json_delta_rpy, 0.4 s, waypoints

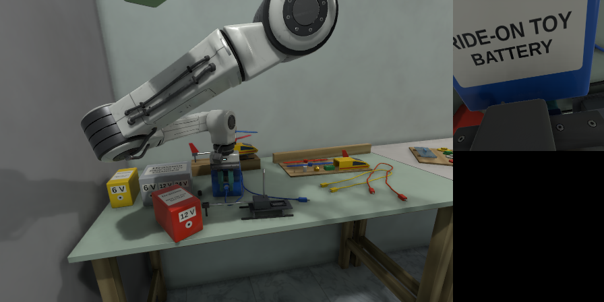R 619 -91 49, 0 0 -100, -70 -71 0, 22. Base. Camera 117 359 369, 71 -65 -28, -69 -72 -6

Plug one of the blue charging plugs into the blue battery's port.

{"arm": {"position": {"x": -6.6, "y": 6.1, "z": -0.4}, "rotation": {"roll": 0.0, "pitch": 0.3, "yaw": -0.4}, "grip": 0.00}, "base": {"forward": -0.2, "left": -0.3, "turn_left": 0.0}}
